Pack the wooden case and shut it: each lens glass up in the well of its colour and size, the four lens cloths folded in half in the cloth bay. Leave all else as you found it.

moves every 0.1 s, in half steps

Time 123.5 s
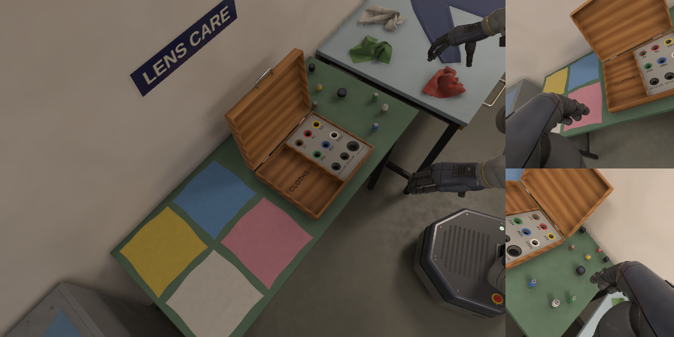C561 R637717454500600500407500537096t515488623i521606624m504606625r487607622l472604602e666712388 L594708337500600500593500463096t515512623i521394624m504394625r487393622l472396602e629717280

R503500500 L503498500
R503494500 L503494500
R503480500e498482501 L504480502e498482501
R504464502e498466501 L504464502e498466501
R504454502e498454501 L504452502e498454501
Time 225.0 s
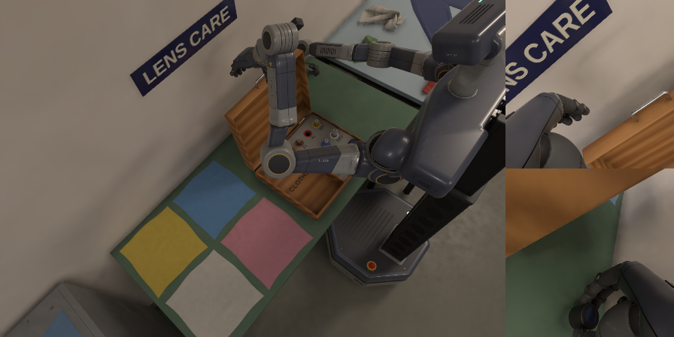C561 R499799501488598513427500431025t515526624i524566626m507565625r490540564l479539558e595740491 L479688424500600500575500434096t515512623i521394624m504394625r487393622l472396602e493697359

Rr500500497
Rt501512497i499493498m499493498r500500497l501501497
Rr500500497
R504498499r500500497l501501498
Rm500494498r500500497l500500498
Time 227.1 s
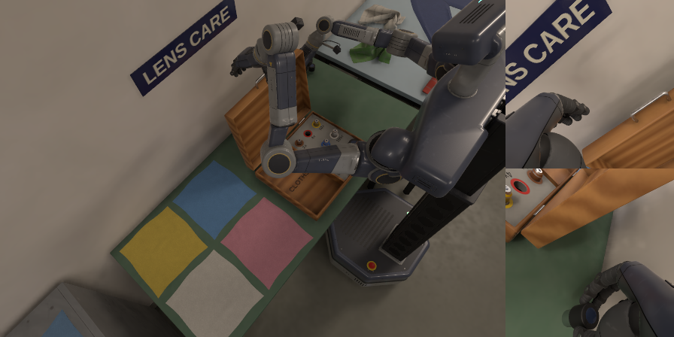C561 R522781513489598513425500434024t515526624i524565625m506564625r490542556l478541551e618739503 L479688424500600500575500434096t515512623i521394624m504394625r487393622l472396602e493697359

R570488458500516500500e582526506
R569488445499518498500e578528498
R568488441499518498500e573526492
R565488438500518500500e569524488
R561490436500518500500e563522485
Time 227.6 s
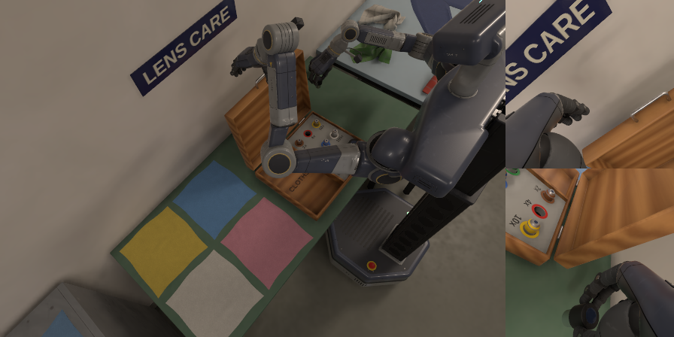C561 R541778499490598515415500447024t515526624i524565625m506564625r490542556l478541551e640747502 L480688424500600500575500434096t515512623i521394624m504394625r487393622l472396602e493697359

R556490433499518498500
R548492430499516498500
R538494428499514498500
R529494424500512500500
R520494419500512500500
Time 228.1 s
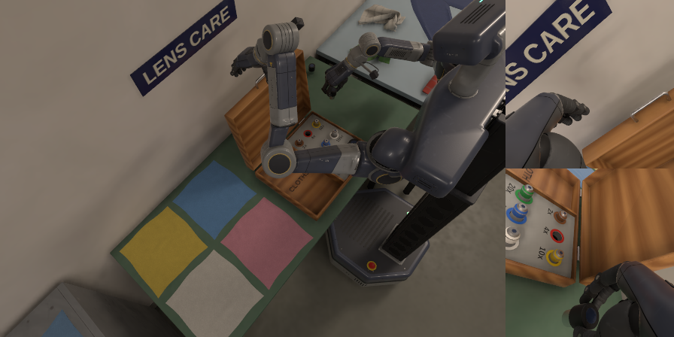C561 R552777480493598516408500460024t515526624i524565625m506564625r490542556l478541551e650753497 L480688424500600500575500434096t515512623i521394624m504394625r487393622l472396602e493697359

R512494416499510498500e482510497
R503496412499510498500e464508502
R498498412500508500500
R495498409500508500500
R495496409500508500500
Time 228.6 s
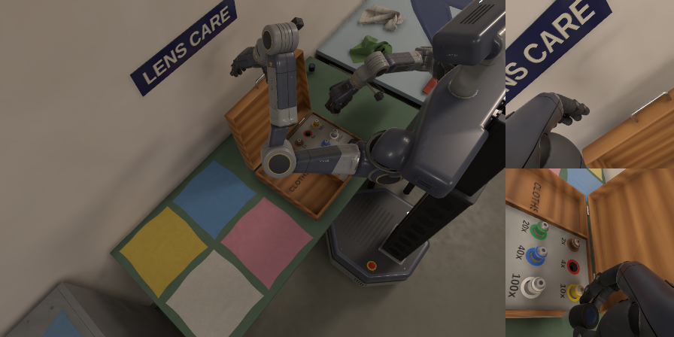C561 R553776459494598516405500468024t515526624i524565625m506564625r490542556l478541551e640756496 L479688424500600500575500434096t515512623i521394624m504394625r487393622l472396602e493697359

R495498409500508500500
R495498409500508500500
R495496409500508500500
R495496409500508500500
R495498409500508500500e402500458
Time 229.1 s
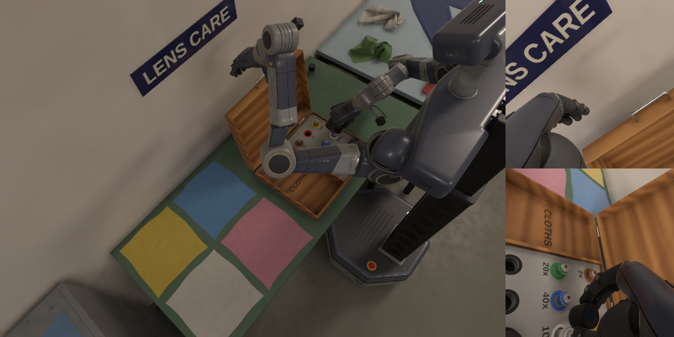C561 R551775432496598517403500476024t515526624i524565625m506564625r490542556l478541551e615759489 L479688424500600500575500434096t515512623i521394624m504394625r487393622l472396602e493697359

R495498409498508501500e406496449
R496498416498508501500
R497500423500508500500
R499504435500506500500
R501512449
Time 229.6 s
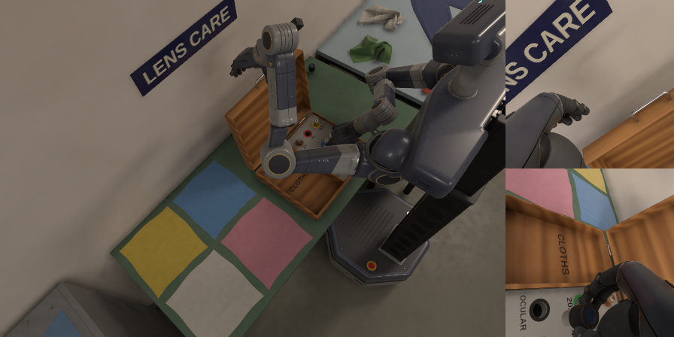C561 R549776410497599517401500484024t515526624i524565625m506564625r490542556l478541551e594759474 L479688424500600500575500434096t515512623i521394624m504394625r487393622l472396602e493697359

R501524467500502500500
R501532483
R502536493
R503534497e518508508
R503528500e515506508
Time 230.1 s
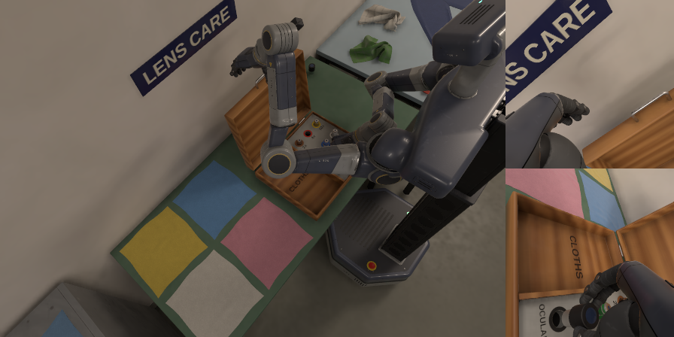C561 R549784405498598517401500485024t515526624i524565625m506564625r490542556l478541551e595762471 L479688424500600500575500434096t515512623i521394624m504394625r487393622l472396602e493697359

R503522500e514506507
R503516500e510506505
R503510500e507504505
hold
R503500500
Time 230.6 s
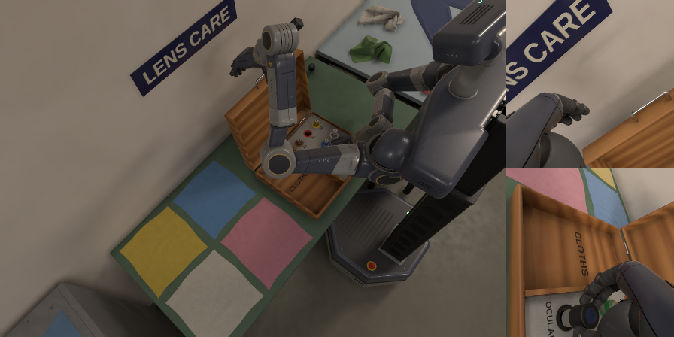C561 R549789405498599517401500485024t515526624i524565625m506564625r490542556l478541551e597763472 L479688424500600500575500434096t515512623i521394624m504394625r487393622l472396602e493697359

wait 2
R502498499
R500500500
R500500500502500499500
R499500498502502496500
R497502500
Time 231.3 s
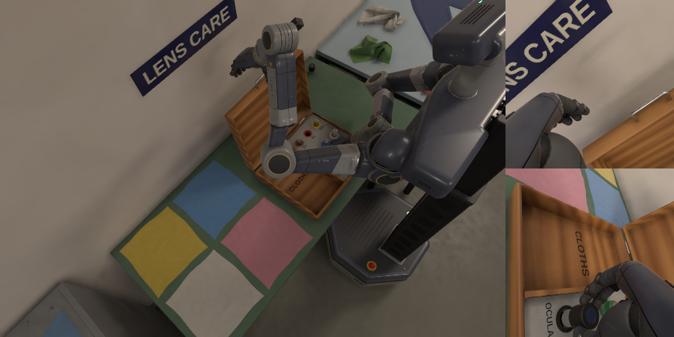C561 R548789405500598518401502485024t515526624i524565625m506564625r490542556l478541551e596763472 L479688424500600500575500434096t515512623i521394624m504394625r487393622l472396602e493697359

R498502501500500497500
hold
R503500500
hold
hold
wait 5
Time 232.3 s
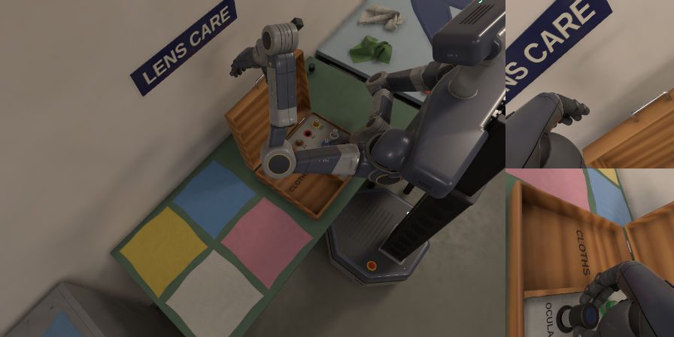C561 R548789405501598518401503485024t515526624i524565625m506564625r490542556l478541551e596763471 L479688424500600500575500434096t515512623i521394624m504394625r487393622l472396602e493697359

R504500502
R504502502
R503502500
R503504500
R503506500
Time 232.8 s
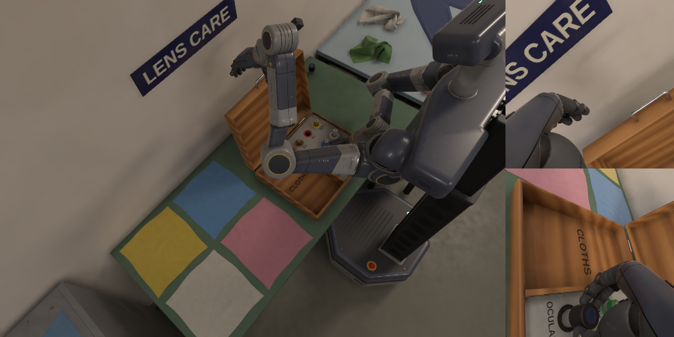C561 R548790406500598518401503485024t515526624i524565625m506564625r490542556l478541551e596763472 L479688424500600500575500434096t515512623i521394624m504394625r487393622l472396602e493697359

R503508500
R503508500
R503508500
R503508500
R503508500
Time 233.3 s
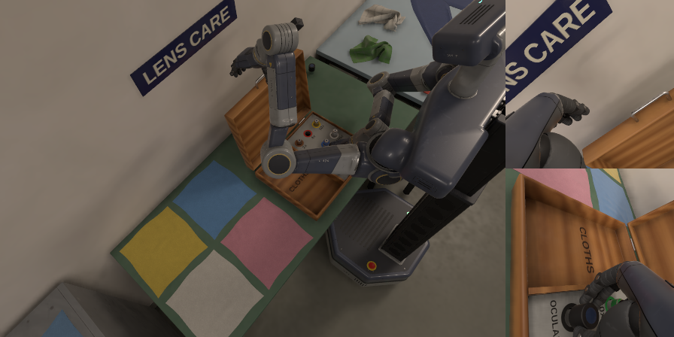C561 R548793406501598518401503485024t515526624i524565625m506564625r490542556l478541551e598764472 L479688424500600500575500434096t515512623i521394624m504394625r487393622l472396602e493697359

R503506500
R503504500
R503502500t502512497i498492498r500501499l500501500
R503502500
hold
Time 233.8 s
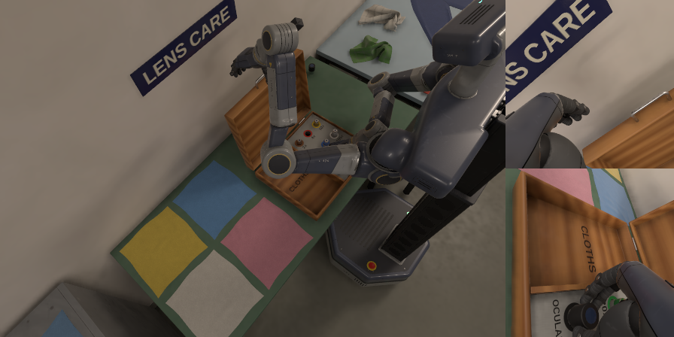C561 R548794406500598518401503485024t516526624i523566625m506564625r490543556l478542551e598765472 L479688424500600500575500434096t515512623i521394624m504394625r487393622l472396602e493697359

hold
Rt501509498i499494499m500496499
Rt500503500i500498500m500499500
Rt500499500i500501500m500501500
Rt500498500i500502500m500502500
Rt500497500i500503500m500503500
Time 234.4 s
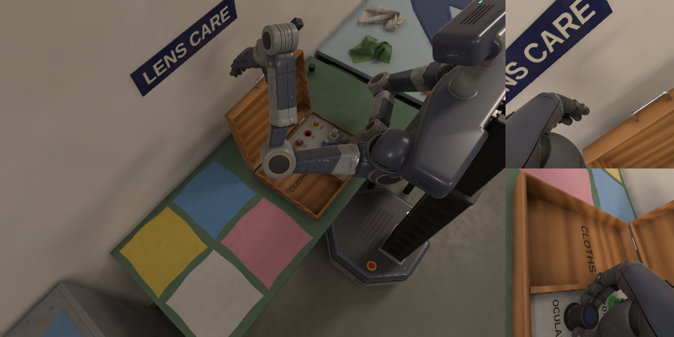C561 R548794406501598518401503485028t516524624i523568626m506566626r490543556l478542551e598765472 L479688424500600500575500434096t515512623i521394624m504394625r487393622l472396602e493697359

Rt500496500i500504500m500504500
Rt500493500i500508500m500510500r500499504l501498503
Rt500495500r500499503l500499503
Rt499497500r500498506l501498505
Rr500499504l500499503
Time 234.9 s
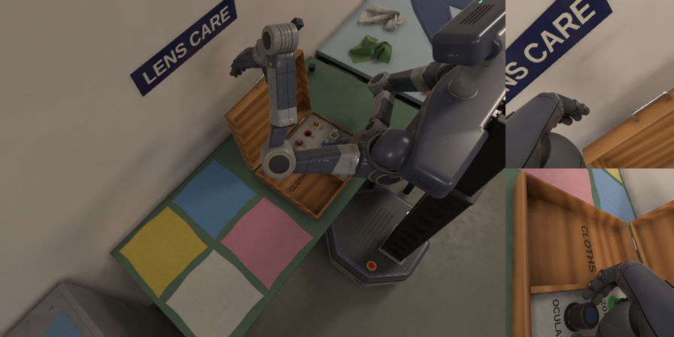C561 R548794406501598518401503485043t516518624i523576626m506576626r490541560l478540554e599765472 L479688424500600500575500434096t515512623i521394624m504394625r487393622l472396602e493697359

hold
Rr500500502l500500502
Ri501500500r500500502
Rr500500502
Rr500500502l501500502
Rt500498500i500502500m500502500r500500502
R503492500
R503484500
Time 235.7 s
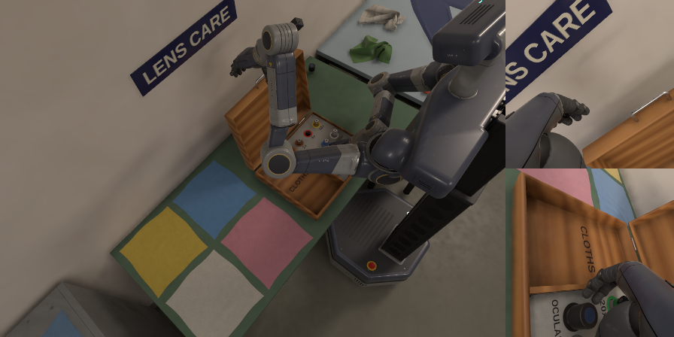C561 R548794406501598518401503485046t515516624i524577626m506578626r490540566l479539559e598764472 L479688424500600500575500434096t515512623i521394624m504394625r487393622l472396602e493697359

R502474499
R500466500
R501454502e476480500
R504446505e473476500
R505446515
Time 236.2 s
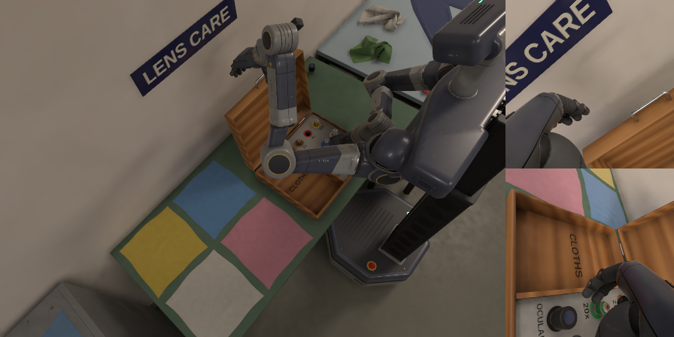C561 R548783406500598518401503485047t515516624i524578626m506579626r490540566l479539559e593761471 L479688424500600500575500434096t515512623i521394624m504394625r487393622l472396602e493697359

R506452529498502501500
R509466550496506501500
R512482569496508501500
R513494582496508501500
R514500586494508500500e584508554
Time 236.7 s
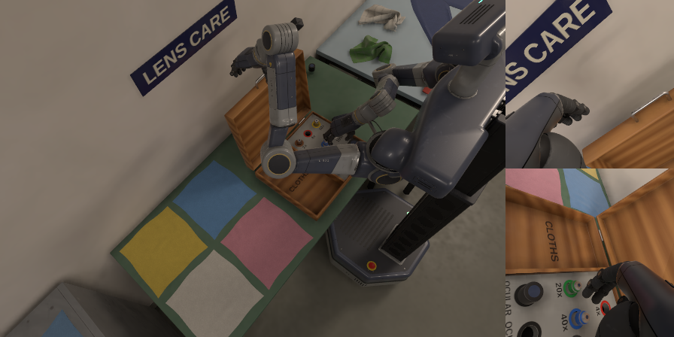C561 R550776421500599515401502490047t515516624i524578626m506579626r490540566l479539559e602761480 L479688424500600500575500434096t515512623i521394624m504394625r487393622l472396602e493697359

R515502588494508500500e590506549
R514502589496510501500e592508539
R512502587496510501500
R514500586494508500500
R514500586493508501500
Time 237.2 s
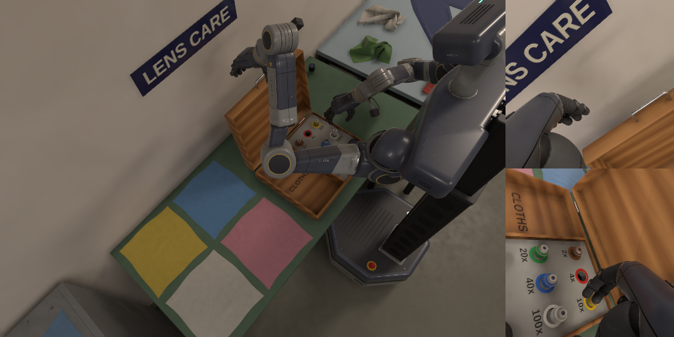C561 R554776447501600508400501499047t515516624i524578626m506579626r490540566l479539559e627763490 L479688424500600500575500434096t515512623i521394624m504394625r487393622l472396602e493697359

R512502587494510502500
R514502589496510501500e573496505
R514500589496508501500e565492505
R512500587496508501500e555492500
R511502586494508500500
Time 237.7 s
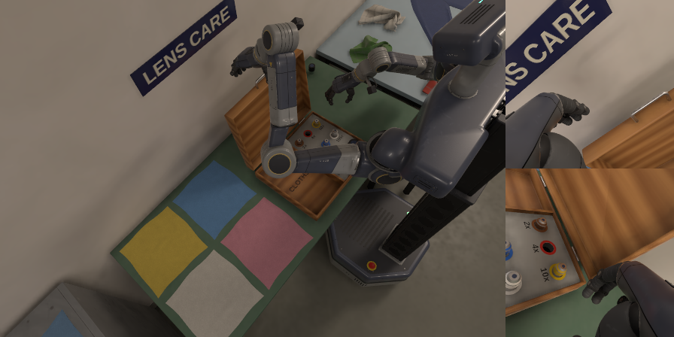C561 R557777471500600503400500507047t515516624i524578626m506579626r490540566l479539559e647763490 L480688424500600500575500434096t515512623i521394624m504394625r487393622l472396602e493697359

R507502587496508501500
R500502585496510501500
R490500583497508500500
R481500582500508500500
R474502580501508502500e486478523
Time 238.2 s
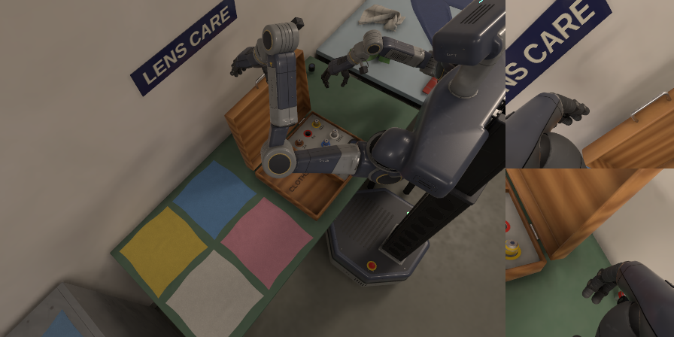C561 R554778495500600500401500515047t515516624i524578626m506579626r490540566l479539559e651760492 L479688424500600500575500434096t515512623i521394624m504394625r487393622l472396602e493697359

R469502580501508502500
R469500580500508500500
R470500579500506500500
R472500580501506502500
R470500582501508502500e469472522
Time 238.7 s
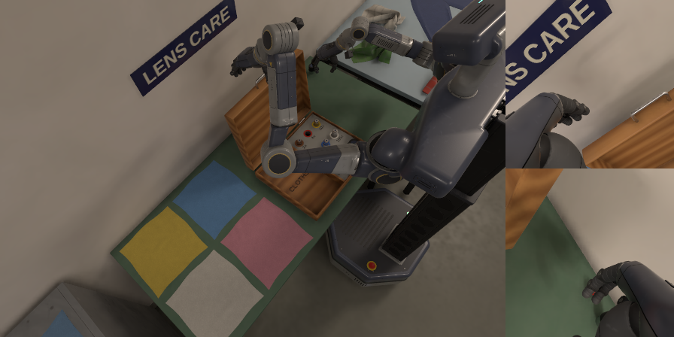C561 R546778517500600499402500521047t515516624i524578626m506579626r490540566l479539559e644753498 L479688424500600500575500434096t515512623i521394624m504394625r487393622l472396602e493697359

R469500580501508502500e466468522
R470502579501508502500
R472506575501506502500
R474510568503506500500
R479522552503506500500
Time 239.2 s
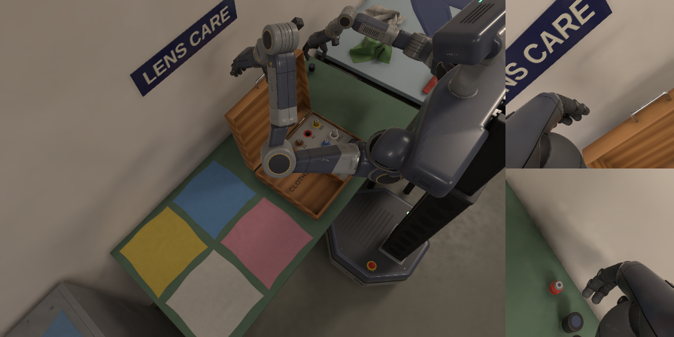C561 R538780538500600500404500527047t515516624i524578626m506579626r490540566l479539559e634746503 L479688424500600500575500434096t515512623i521394624m504394625r487393622l472396602e493697359

R488534535
R494544518501502502500
R498548507
R501546502
R503540500
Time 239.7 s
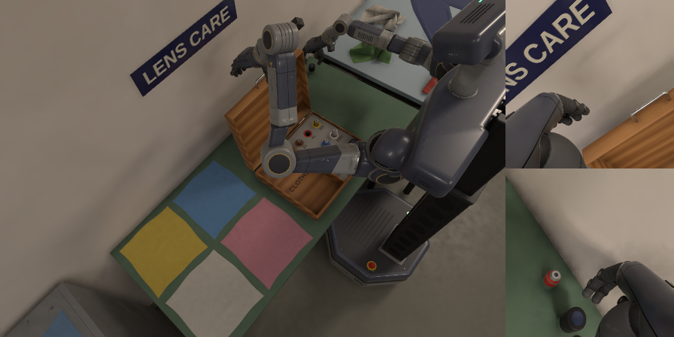C561 R536792542500600500404500528047t515516624i524578626m506579626r490540566l479539559e630749501 L480688424500600500575500434096t515512623i521394624m504394625r487393622l472396602e493697359

R503534497e497508497
R502526496
R502518499
R502512499
hold
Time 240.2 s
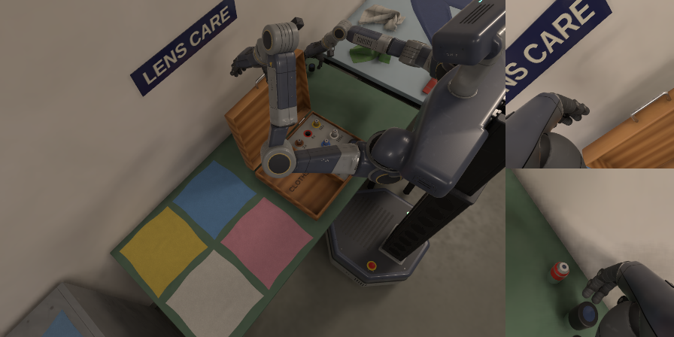C561 R536798542500600500404500528047t515516624i524578626m506579626r490540566l479539559e630751499 L480688424500600500575500434096t515512623i521394624m504394625r487393622l472396602e493697359

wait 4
R500498497
hold
hold
hold
Rt500506500i500494500m500494500
hold
Ri500494500m500494500
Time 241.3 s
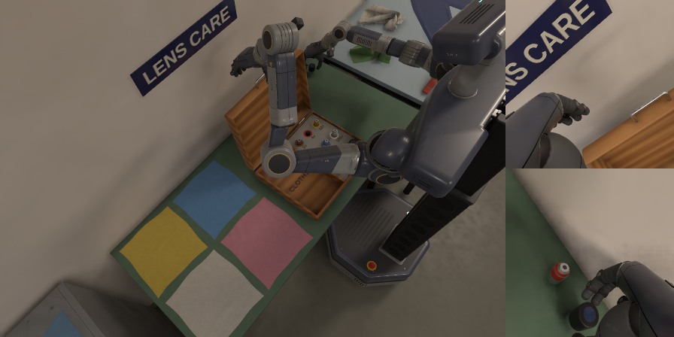C561 R536798542500600500404500528039t515520625i524573626m506574626r490540566l479539559e630751499 L480688424500600500575500434096t515512623i521394624m504394625r487393622l472396602e493697359

Rt500504500i500493500m500494500
Rt500504500i500493500m500494500
Rt500504500i500493500m500494500
Rt500505500i500493500m500494500
Rt500502500i500498500m500494500
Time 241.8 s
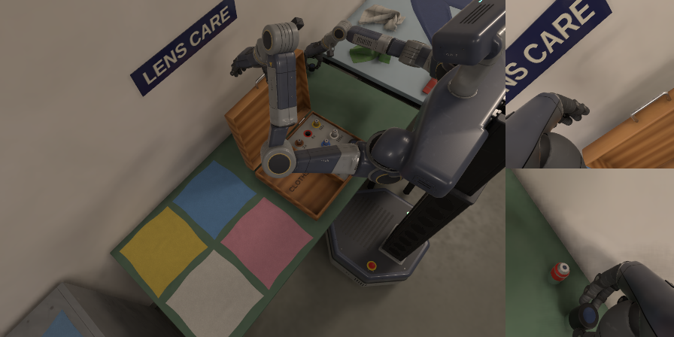C561 R536798542500600500404500528026t515524625i524565626m506566626r490540566l479539559e630751499 L480688424500600500575500434096t515512623i521394624m504394625r487393622l472396602e493697359

Rt500500499m500497499
Rt501506498i499495498
Rt501511498i499493498m500497498r500500497l500500498
hold
Rr500500497l501500497
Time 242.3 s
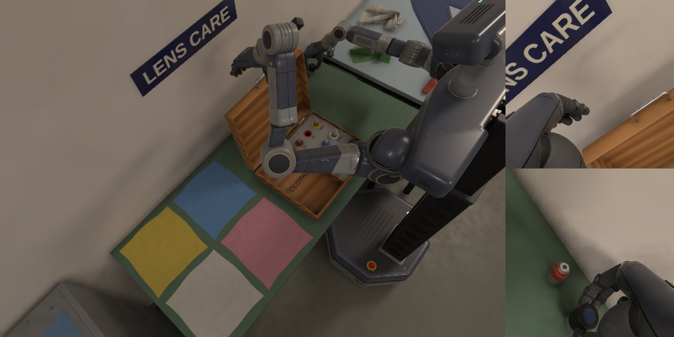C561 R536798542500600500404500528024t515525624i524564626m506564625r490540564l479540558e630751499 L480688424500600500575500434096t515512623i521394624m504394625r487393622l472396602e493697359

Rr500500497
Rl501500498
Rr500500497l500500498
hold
R502494499r500501497l500500498
R503488497
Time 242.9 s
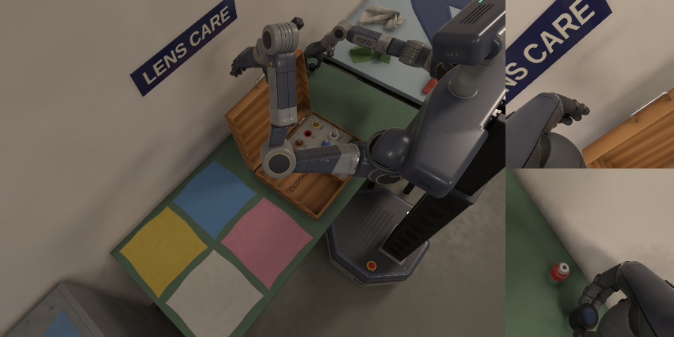C561 R536798542500600500404500528024t515525625i524564626m506564625r490541559l479540554e630751499 L480688424500600500575500434096t515512623i521394624m504394625r487393622l472396602e493697359

R502480499r500501498l500501498
R502470499
R500456497
R502446499r499501499l500501499
R503440495
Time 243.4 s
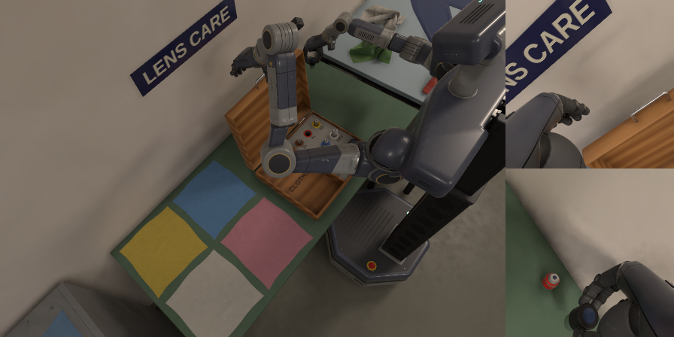C561 R536787542500600500404499528024t515525625i524564626m506564625r490542557l478541552e631748501 L480688424500600500575500434096t515512623i521394624m504394625r487393622l472396602e493697359

R506436489e503472516
R512442477t502511497i499493498m500496498r500501499
R517456459t502513497i499492498m500495498
R524474442499498498500l500500499
R528488428i498492498
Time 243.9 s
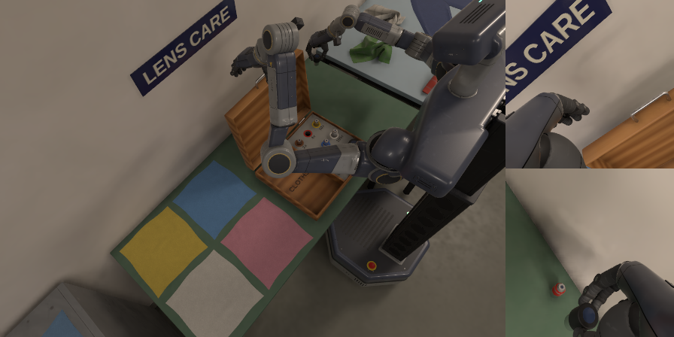C561 R539776533500600500404500528023t515525624i525564626m506564625r490543556l478541551e636746503 L480688424500600500575500434096t515512623i521394624m504394625r487393622l472396602e493697359

R530496421500498500500
R531500417e534524484
R533500419499498498500e532520485
R533500419499496498500e527522482
R533500419e523524480
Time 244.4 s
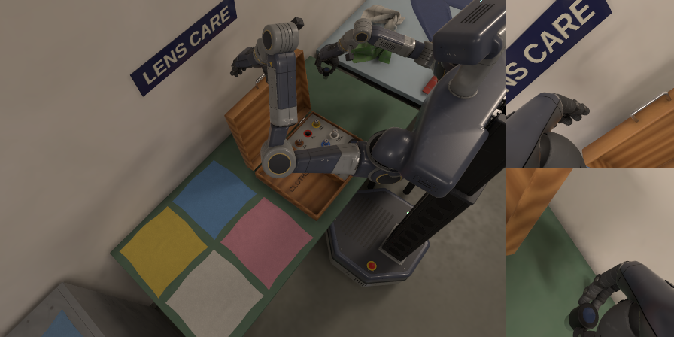C561 R549776509500600501403500526024t515525624i524564626m506564625r490543556l478541551e645753498 L480688424500600500575500434096t515512623i521394624m504394625r487393622l472396602e493697359

R533500419499498498500e523524480
R533500419e520522480
R533498419499498498500e517520480
R530498418499496498500e510520481
R524500418e504520483
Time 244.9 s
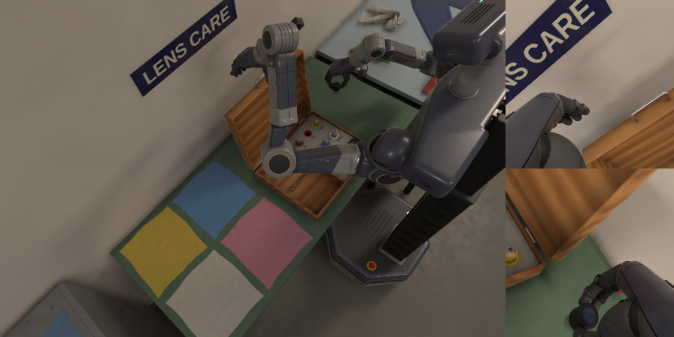C561 R556776489500600500403500524024t515525624i524564626m506564625r490543556l478541551e651760492 L480688424500600500575500434096t515512623i521394624m504394625r487393622l472396602e493697359

R517500416e494518487
R510500414500498500500e484514490
R506500413e473514494
R503500412e464512495
R501502412499498498500e454512495
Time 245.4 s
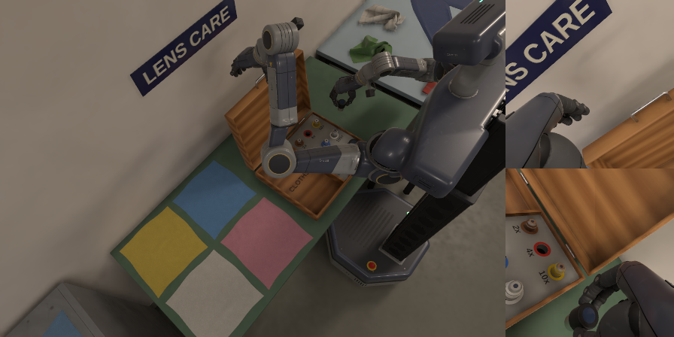C561 R558776464500600500403500523024t515525624i524564626m506564625r490543556l478541551e646764488 L480688424500600500575500434096t515512623i521394624m504394625r487393622l472396602e493697359

R501502412e447512493
R501500412500498500500e440510491
R501500412e434510488
R501502412500498500500e429510482
R502500414e425508478
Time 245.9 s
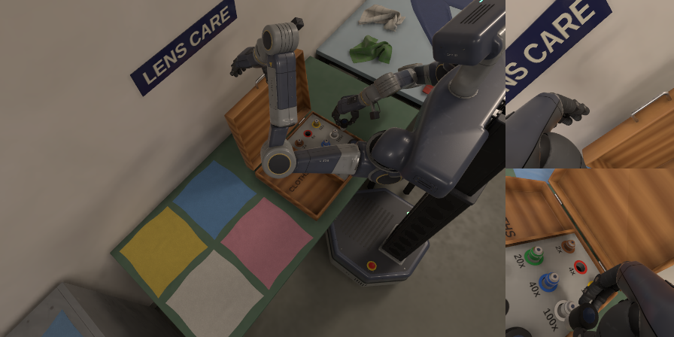C561 R558777440500600500402500521024t515525624i524564626m506564625r490543556l478541551e629767485 L479688424500600500575500434096t515512623i521394624m504394625r487393622l472396602e493697359

R502500416e425506472
R501500422500498500500e427506468
R501502428e436504466
R502504435e447502466
R502508451e466502474
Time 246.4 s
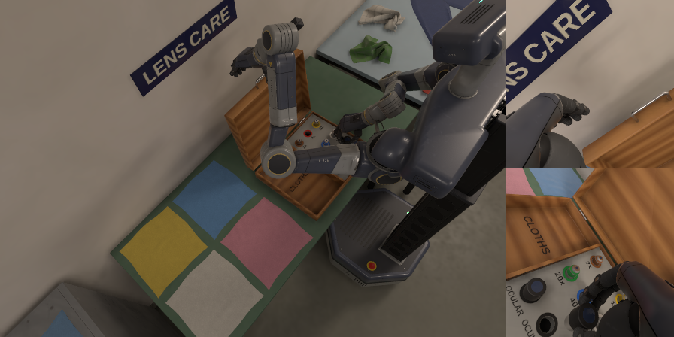C561 R558778420500600500402500521024t515525624i524564626m506564625r490543556l478541551e610768476 L479688424500600500575500434096t515512623i521394624m504394625r487393622l472396602e493697359

R502518466e487508482
R503526482e508510493
R503530492498498501500e521510503
R503528497e525506507
R503524500
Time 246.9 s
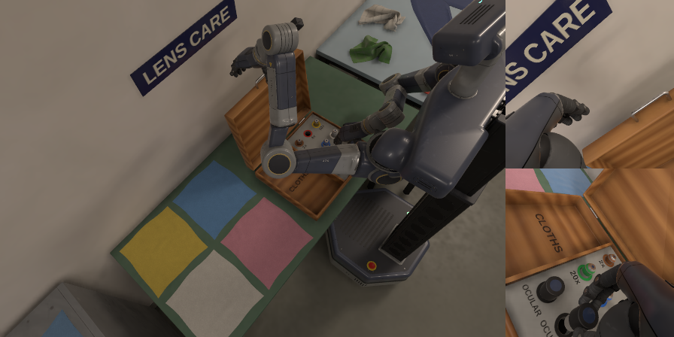C561 R558785416500600500402500520024t515525624i524564626m506564625r490543556l478541551e611770475 L479688424500600500575500434096t515512623i521394624m504394625r487393622l472396602e493697359

R503518500
R503514500
hold
R502502499
hold
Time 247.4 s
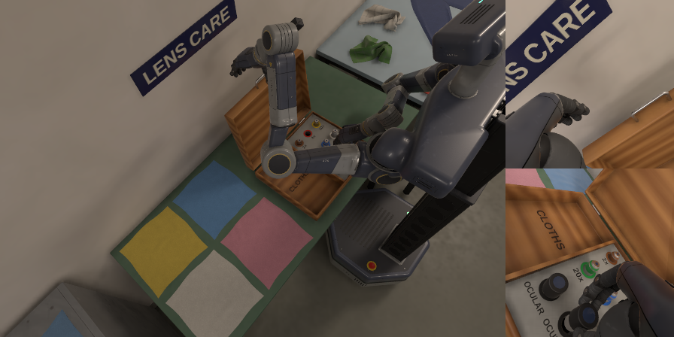C561 R558788416500600500402500520024t515525624i524564626m506564625r490543556l478541551e614771475 L479688424500600500575500434096t515512623i521394624m504394625r487393622l472396602e493697359

hold
R503498500
hold
hold
R503498503
hold
R503500500
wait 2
R503500500
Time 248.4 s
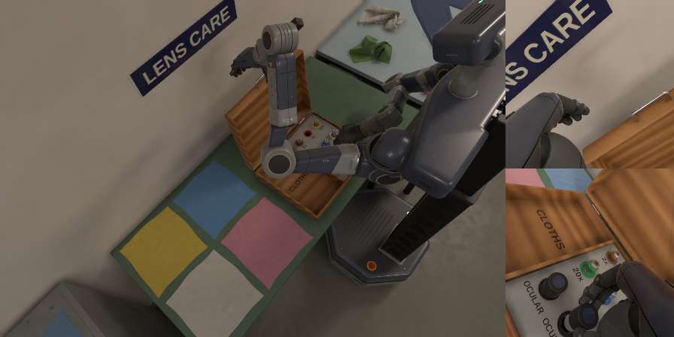C561 R558788417500600500402500520024t515525624i524564626m506564625r490543556l478541551e614771475 L479688424500600500575500434096t515512623i521394624m504394625r487393622l472396602e493697359

R503500500497500500500
R504502502
R506504500496500501500
hold
R503500500
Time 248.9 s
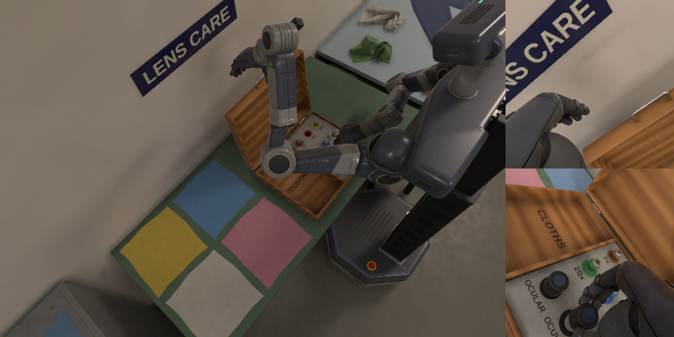C561 R558789417500600497402500520024t515525624i524564626m506564625r490543556l478541551e617771476 L479688424500600500575500434096t515512623i521394624m504394625r487393622l472396602e493697359

hold
hold
R500500500
R500502500t502513497i499491497m500496499
hold
R503502500
